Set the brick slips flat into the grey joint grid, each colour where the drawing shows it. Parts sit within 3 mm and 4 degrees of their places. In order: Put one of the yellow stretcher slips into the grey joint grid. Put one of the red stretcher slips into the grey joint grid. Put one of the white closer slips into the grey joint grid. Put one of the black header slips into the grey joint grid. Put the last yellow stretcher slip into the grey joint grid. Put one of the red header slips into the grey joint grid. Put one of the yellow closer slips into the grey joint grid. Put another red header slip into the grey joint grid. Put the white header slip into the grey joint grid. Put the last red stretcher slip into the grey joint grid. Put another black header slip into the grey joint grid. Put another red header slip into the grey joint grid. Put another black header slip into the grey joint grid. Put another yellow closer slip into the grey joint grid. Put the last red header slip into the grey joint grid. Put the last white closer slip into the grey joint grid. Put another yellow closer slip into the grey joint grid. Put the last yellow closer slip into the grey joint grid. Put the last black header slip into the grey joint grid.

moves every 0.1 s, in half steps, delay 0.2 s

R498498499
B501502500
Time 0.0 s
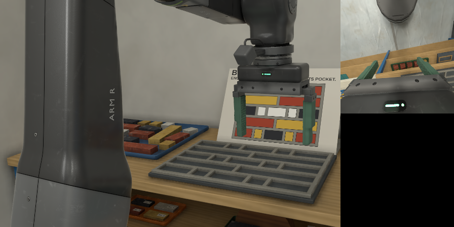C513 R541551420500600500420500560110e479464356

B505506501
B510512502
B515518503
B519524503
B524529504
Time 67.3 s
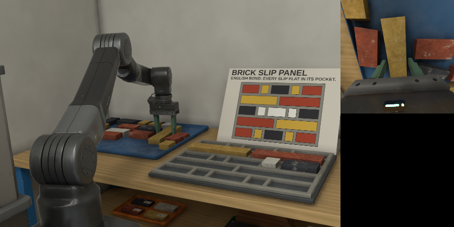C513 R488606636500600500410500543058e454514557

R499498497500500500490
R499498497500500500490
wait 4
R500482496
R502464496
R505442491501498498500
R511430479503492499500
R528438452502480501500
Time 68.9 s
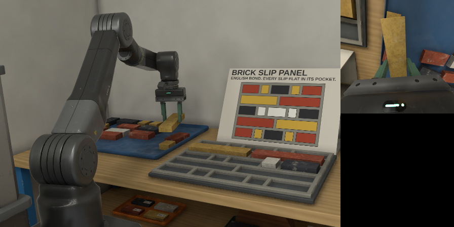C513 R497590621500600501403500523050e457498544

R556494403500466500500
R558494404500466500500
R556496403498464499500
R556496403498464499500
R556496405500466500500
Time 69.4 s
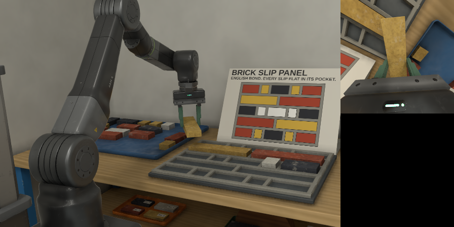C513 R513589595500600501401500490050e464487529

R556496405500466500500
R556496403498466499500
R556496403498466499500
R556496405500464500500
R556494405500464500500
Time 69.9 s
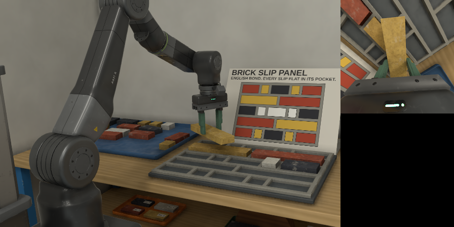C513 R529589569500600500410500457050e470481516

R555496402498466499500
R556496405499466497500
R556496405500466500500
R556498405500466500500
R556504405500470500500
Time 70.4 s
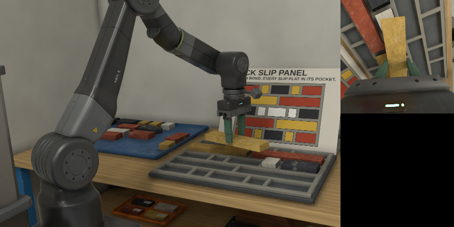C513 R545589543500600500429500429050e478479505

R552508408498478499500
R545512420499488497500
R537518436
R525522454500500500500
R516520470
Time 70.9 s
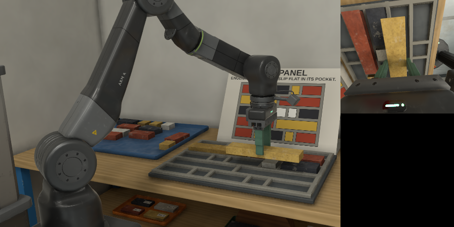C513 R561591518500600500448500414050e487480496

R506510485
R500500496
hold
hold
hold
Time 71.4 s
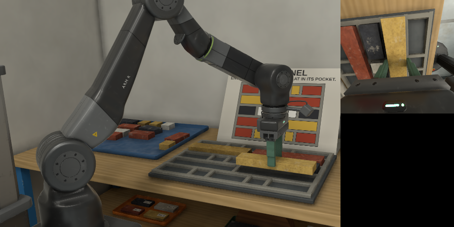C513 R565596511500600500448500414050e492483494

hold
R496496500
R495496502
R495494502
hold
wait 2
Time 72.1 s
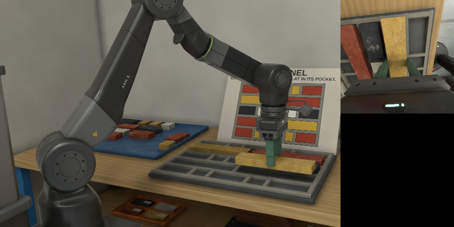C513 R565596511500600500448500414050e491483494

R498508499
R498520499
R498526499
R498526499
R496520500
R496510500
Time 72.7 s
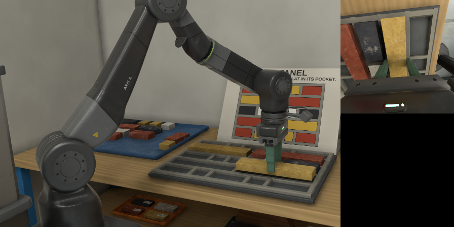C513 R565601511500600500448500414050e493484495

hold
hold
R498502499500500500514
R498502499500500500505
hold
hold
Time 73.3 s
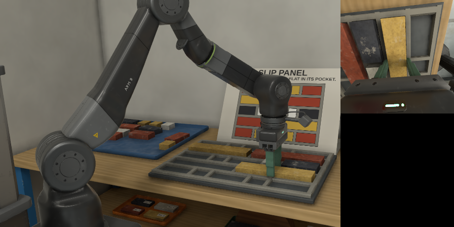C513 R565603511500600500448500414050e495486496

hold
hold
R497494501
R498482499
R496466500
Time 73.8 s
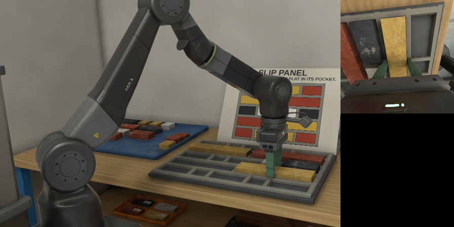C513 R565604511500600500448500414055e495486496

R490456510501506498500
R481454526500514500500
R471464546500524500500
R461474561500532500500
R454482568500536500500
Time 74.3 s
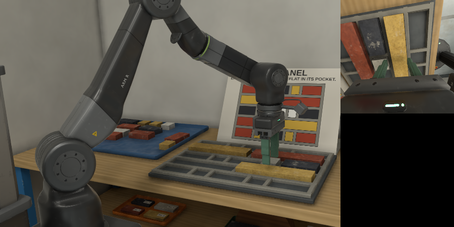C513 R562594515500600500442500419055e490482495

R455488571500538500507
R455494571500538500500
R455496571500536500500
R456496569502536501500
R456498569502538501500
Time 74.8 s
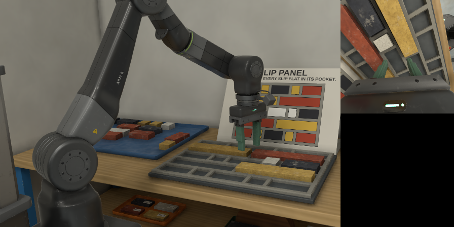C513 R551591534500600500418500443060e482480502

R455498571500538500500
R455498571500536500500
R456498569502536501500
R456500569502538501500
R455500571500538500500
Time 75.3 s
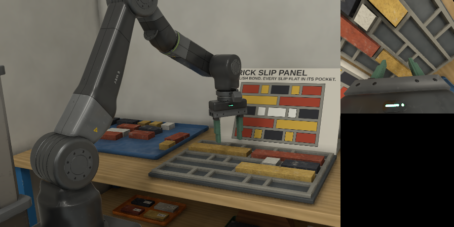C513 R539591554500600500403500476062e476480510

R455498571500536500500
R456498569502536501500
R456498569502536501500
R456498569500538500500
R456498569500538500500
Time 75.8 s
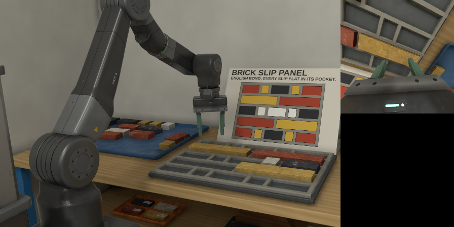C513 R527591574500600500401500511062e470483519

R456500569500536500500
R456498569502536501500
R456500569502536501500
R456502569501536498500
R456504574501530498500
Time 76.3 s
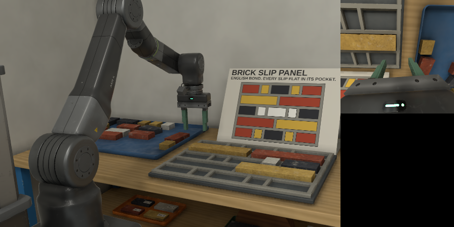C513 R514591593500600499411500545062e465487528

R452506576502524501500
R456514569
R462518559
R472518544
R481518531
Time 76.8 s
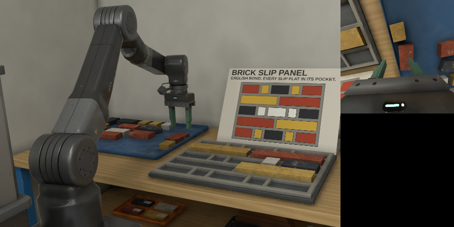C513 R502594613500600500422500563062e460495540

R490512515
hold
R502498496500502500500
R502498496
hold
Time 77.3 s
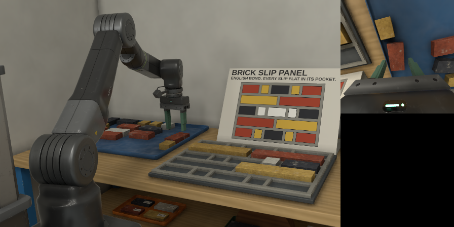C513 R498597619500600500422500563062e458500545

hold
hold
R502498496
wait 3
R499516497
R499534497
